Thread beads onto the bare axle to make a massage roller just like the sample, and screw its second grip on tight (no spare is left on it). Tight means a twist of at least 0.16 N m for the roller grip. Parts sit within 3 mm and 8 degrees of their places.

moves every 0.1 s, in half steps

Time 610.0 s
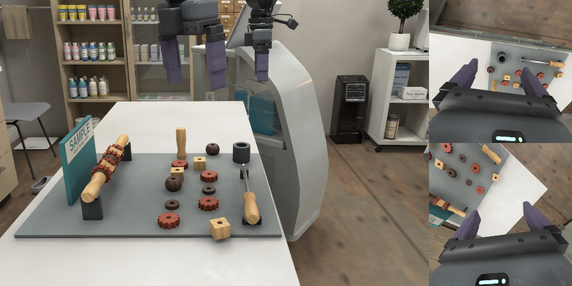C521 R493533409509600500572493431094e438430365 L533553521504600496497496400094e493462582

hold
R500504500 L500504500
R500512500e500514500 L500512500e500512500
R500526500e498528499 L500526500e500526500
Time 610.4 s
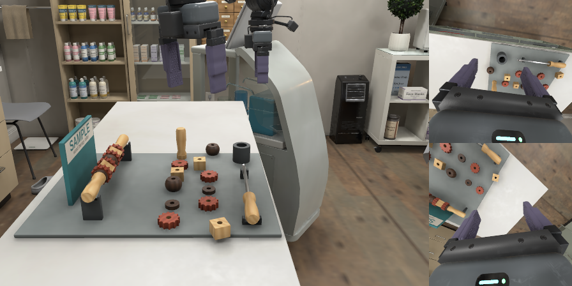C521 R493535409509600500572493431094e438431365 L533555521504600496497496400094e493463582

R500538500e498538499 L500538500e500538500
R500546500e502542501 L500546500e500544500
R500554500e506544501 L500554500e500550500
R500546500e502540501 L500546500e500544500
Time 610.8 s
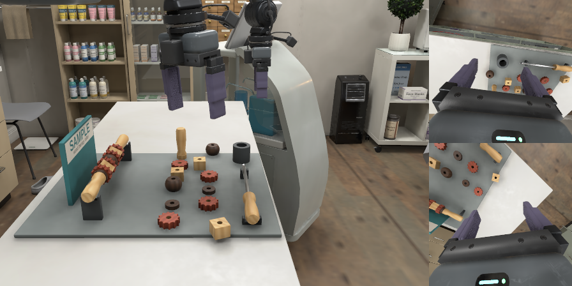C521 R493546409509600500572494431094e439440365 L533566521503600496497496400094e493473582

R500540500e500540500 L500540500e500540500
R500536500e498540499 L500536500e500538500
R500538500e500540500 L500538500e500540500
R500540500e500540500 L500540500e500540500
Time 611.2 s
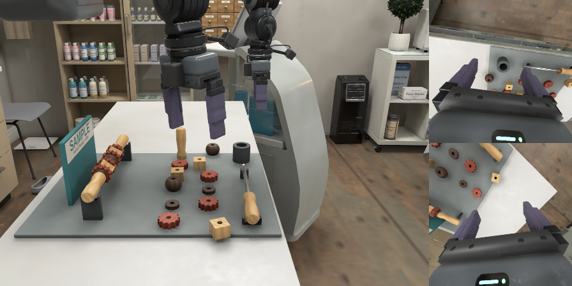C521 R493554409509600500572493431094e439449365 L533574521504600496497496400094e493482582

R500540500e500540500 L500542500e500540500
R500540500e500540500 L500540500e500538500
R500538500e500540500 L500536500e500538500
R500538500e500538500 L500536500e500538500
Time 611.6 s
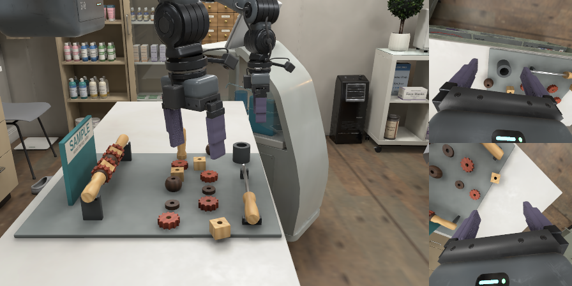C521 R493563409509600500572493431094e439458365 L533583521504600496497496400094e493490582

R500538500e500538500 L500538500e500538500
R500536500e500538500 L500538500e500538500
R500534500e498536499 L500536500e500536500
R500530500e496534500 L500530500e500532500
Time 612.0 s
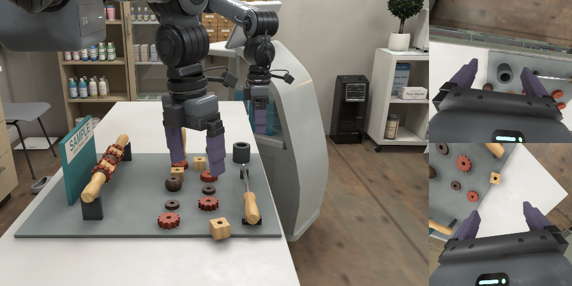C521 R493571409509600500572493431094e439466365 L533591521504600496497496400094e493499582

R500520500e494528499 L500518500e501524503
Re496514498 L500506500
hold
hold
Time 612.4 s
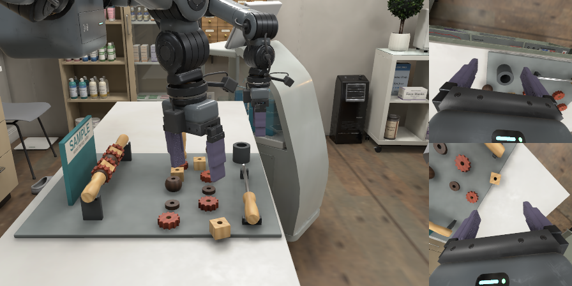C521 R493573409509600500572493431094e438470365 L533592521504600496497496400094e493501582

hold
hold
L496500483497490503500e501496492
L494500463491480505500e503494484
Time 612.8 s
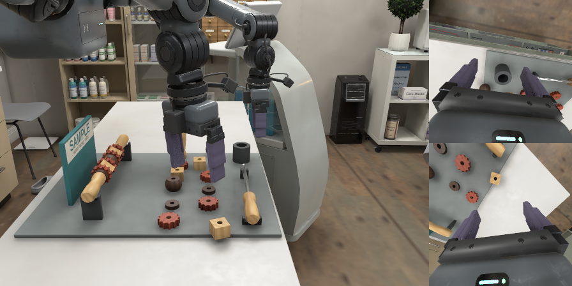C521 R493573409509600500572493431094e438470365 L533593518502600494502494400094e494501581

L489500434483464508500e502508479
R500500500 L486502413478450510500
L482502401477442514500
L483500394475440513500
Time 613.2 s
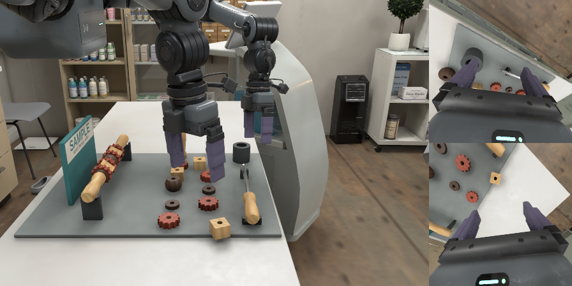C521 R493573409509600500572493431094e438470365 L530593499499598478541481411094e494506576

L484500392475440513500
L485500395474440515500
L484500397473442521500
L484500397475444528464
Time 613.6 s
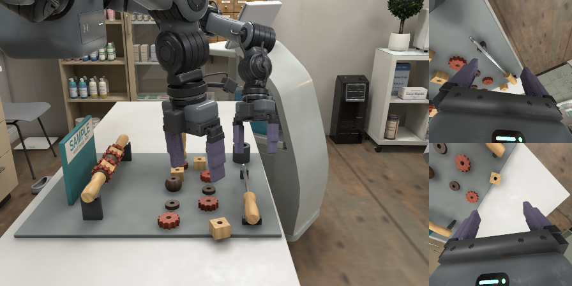C521 R493573409509600500572493431094e438470365 L526593475500592460579475443094e492516569

L485498395476446531500
L483498394476448531500
L484500397476448531500
L485502404476450529500
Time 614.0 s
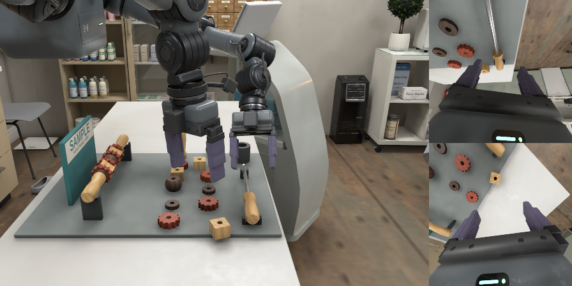C521 R493573409509600500572493431094e438470365 L523592452498582443598490483072e489526557

L489514425481462522500
L492526448487474516500
L497526472492484508500
L500522491497494503500
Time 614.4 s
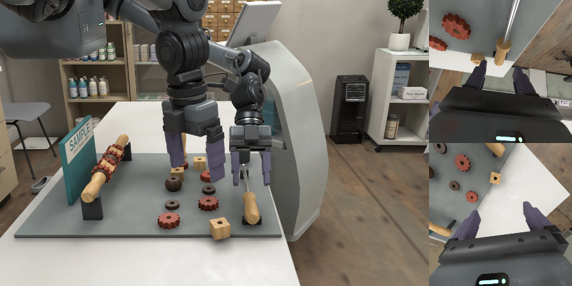C521 R493573409509600500572493431094e438470365 L521597442501577436600500502058e484533550

L502512501
L500504500
hold
hold
L500512500
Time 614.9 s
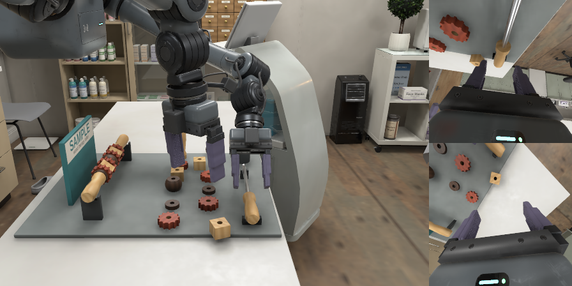C521 R493573409509600500572493431094e438470365 L521598442501577436600500502058e484534550

L500526500
L497540501
L497546501
L500540500
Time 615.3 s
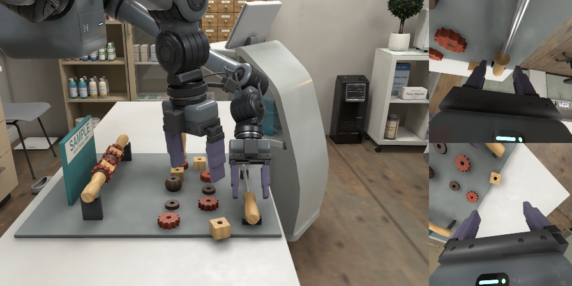C521 R493573409509600500572493431094e438470365 L521606442501577436600500501058e482537548

L500528500498500499460
L500516500498500499460
L499508502501500498460
L500502500
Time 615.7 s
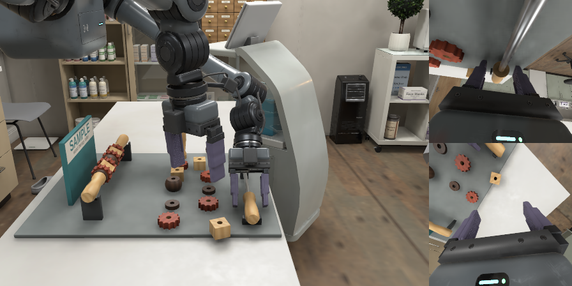C521 R493573409509600500572493431094e438470365 L521610442501577436600500501056e480538547

L501500498500500500460
L500500500500500500460
L500500500
hold
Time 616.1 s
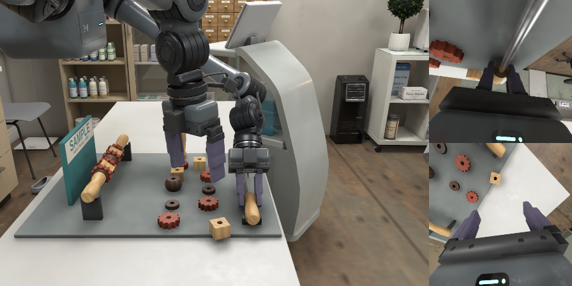C521 R493573409509600500572493431094e438470365 L521611442501577436600499501029e480538547

hold
hold
L500484500
L501464503500502500500
L502438512501508492500
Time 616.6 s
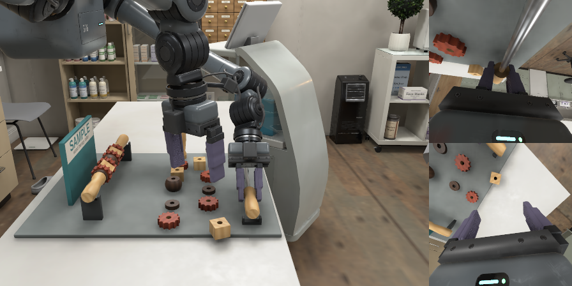C521 R493573409509600500572493431094e438470365 L521605443501577436600499500029e481537548

L502422525502516479500
L501438544506530466500
L500464559507540453500
L501478564507544449500
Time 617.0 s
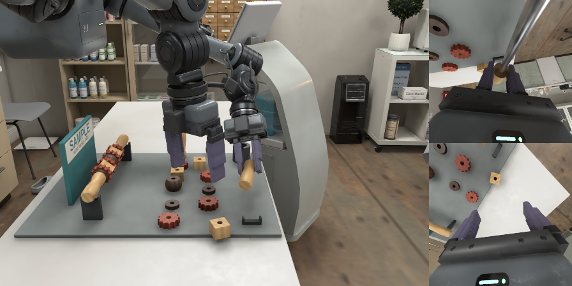C521 R493573409509600500572493431094e438470365 L521594453509578439592470475029e486532562

L501480564510546448500
L503478563510544448500e511464575
L503478563507544449500
L501480564507544449500
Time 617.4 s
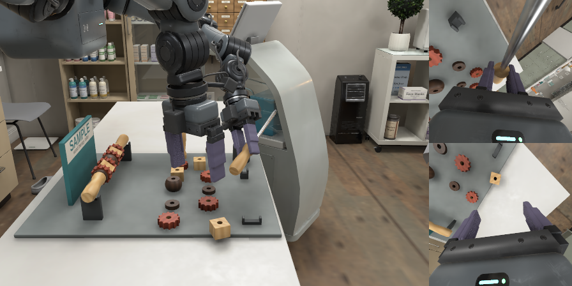C521 R493573409509600500572493431094e438470365 L521589468520577439559441445029e488525579

L501480564508544447500
L501478562512544448500
L501478562515542450500
L503480563520542450500
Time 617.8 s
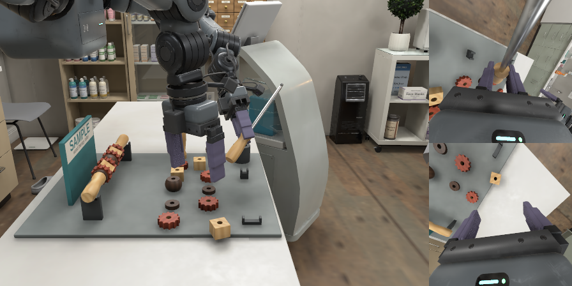C521 R493573409509600500572494431094e438470365 L522584482529574439512434426029e486518595

L503480564524542449500e491456551
L502480566526540450500e488454552
L501478564524540449500e483458549
L501478564524540449500
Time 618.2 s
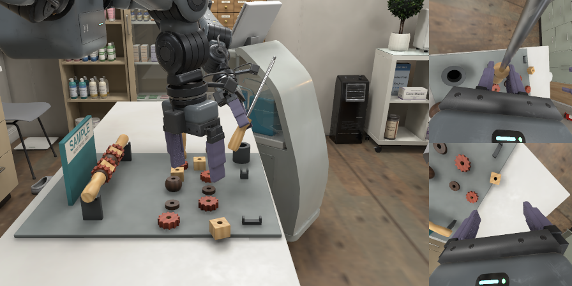C521 R493573409509600500572494431094e438470365 L522580496539572443464455419029e483508607

L503478564526540450500
L501480562526540450500
L500482559523538451500
L501500548519530460500
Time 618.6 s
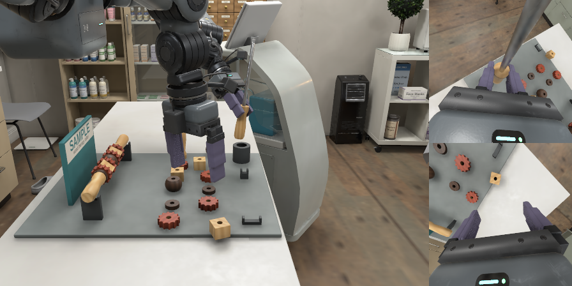C521 R493573409509600500572494431094e438470365 L522576510549566443431489428029e476503619

L502518536515522471500
L501526518506514485500
L500522504
L500512500501500498500
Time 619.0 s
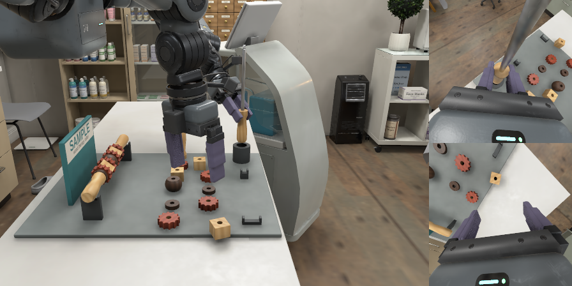C521 R493573409509600500572493431094e438470365 L522581513550564442425500434029e472506623

hold
hold
hold
L500510500
L500524500
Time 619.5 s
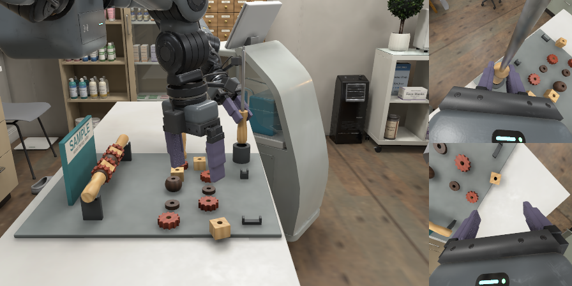C521 R493573409509600500572493431094e438470365 L522582513551564443425500434029e472506623

L500538500e504516491
L500544500
L500544500
L499542502
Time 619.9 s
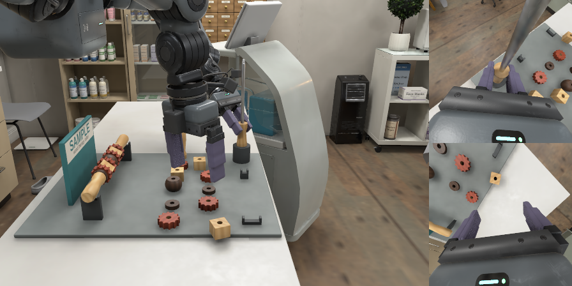C521 R493573409509600500572493431094e438470365 L522591513551564443425500434029e473511620

L500532500
L501520498500500500523
L500510500
hold
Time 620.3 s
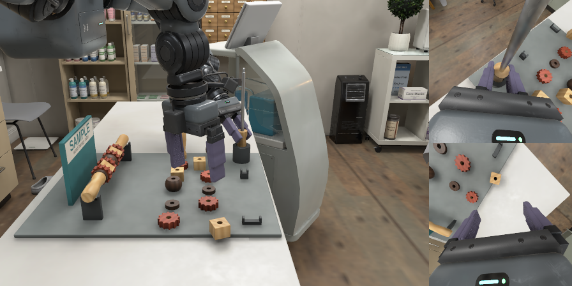C521 R493573409509600500572493431094e438470365 L522596513550564442425500434029e473514619

hold
hold
hold
hold
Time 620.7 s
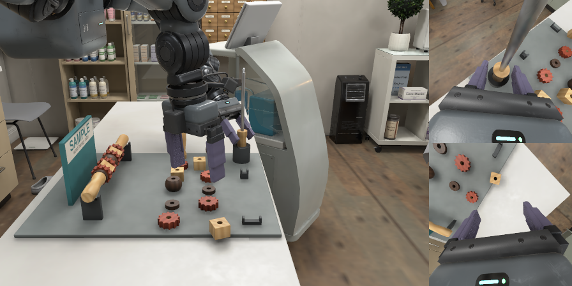C521 R493573409509600500572493431094e438470365 L522596513550564442425500434052e473514619

hold
hold
L492496509
L480490522
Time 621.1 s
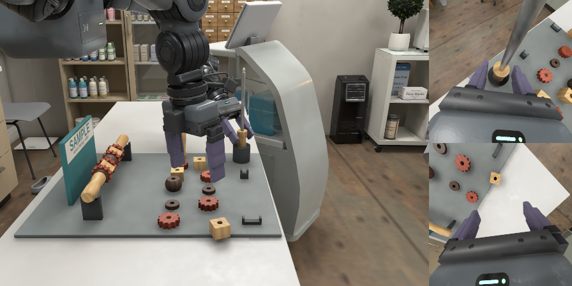C521 R493573409509600500572493431094e438470365 L521596514550564442425500434052e472514620

L458482532500502500500
L441472531500504500500
L432468496500510500500e483480523
L433468453500516500500e512488492
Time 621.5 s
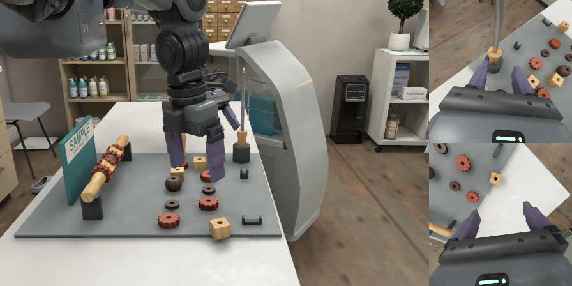C521 R493573410509600501572494431094e438470365 L509590518548564441422500437052e466511628

L444476423499520502500
L456488411499522502500
L466500407502522501500
L476506405500522500500
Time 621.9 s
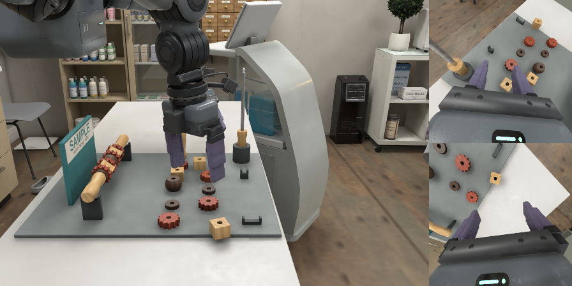C521 R493573409509600500572493431094e438469365 L499587499538565434413500450052e476512617

L486512402500522500500e551514418
L491518405500522500500e546514413
L495520406498520499500e537518416
L495526415500518500500
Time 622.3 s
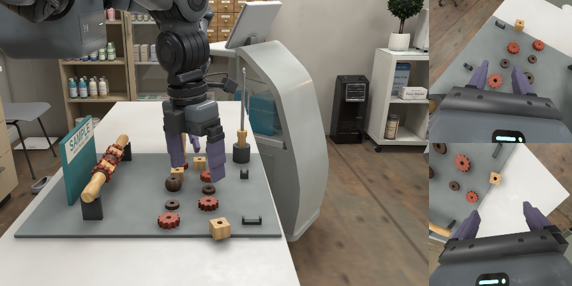C521 R493573409509600500572493431094e438470365 L497591478527564428406500465052e486516598

L496532433500514500500
L500534454500508500500
L501528477500504500500
L500520491
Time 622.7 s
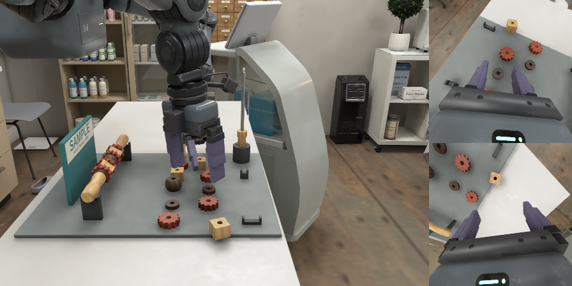C521 R493573409509600500572493431094e438470365 L497598466521565427404500472052e488521587

L501510498
L500504500
hold
hold
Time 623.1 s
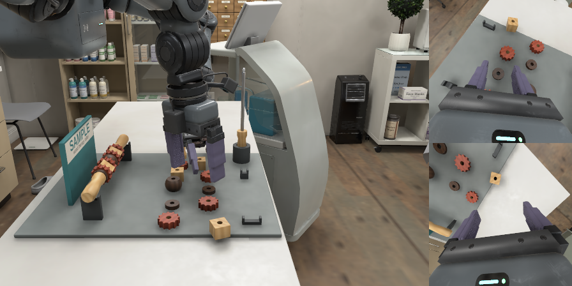C521 R493573409509600500572493431094e438470365 L497599466521565427404500472052e488522587

L501512498
L502524494
L503536488
L503542488
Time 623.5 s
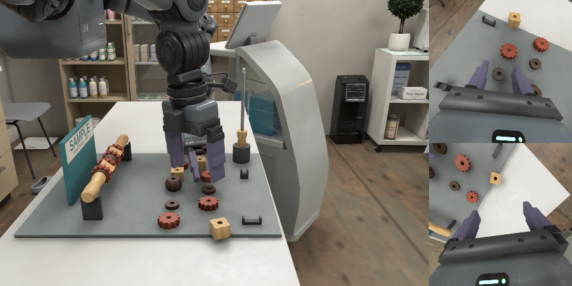C521 R493573409509600500572493431094e438470365 L497605464521565427404500472052e487525584

L502536490
L503526493500500500460
L502516496500500500460
L501508498500500500460
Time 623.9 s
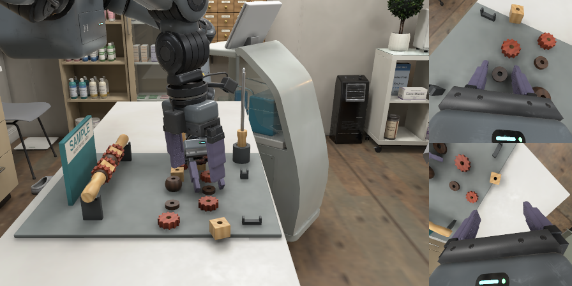C521 R493573409509600500572493431094e438470365 L498610463521564426404500472052e486529582

hold
hold
L500500500500500500460
hold
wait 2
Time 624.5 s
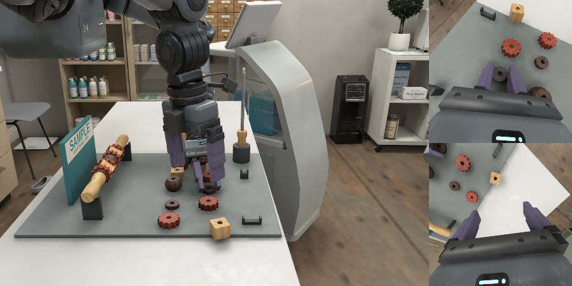C521 R493573409509600500572493431094e438470365 L498611463521565427404500473033e486529581

L500484500
L499466502
L503440508500498500500
L506420516500494500500e514448528
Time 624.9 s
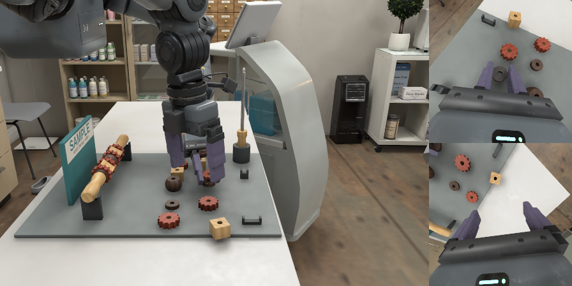C521 R493573409509600500572493431094e438470365 L498603464522564427404500472033e487525584

L511414531500490500500
L512416542500488500500
L514416552500484500500
L515418555500484500500
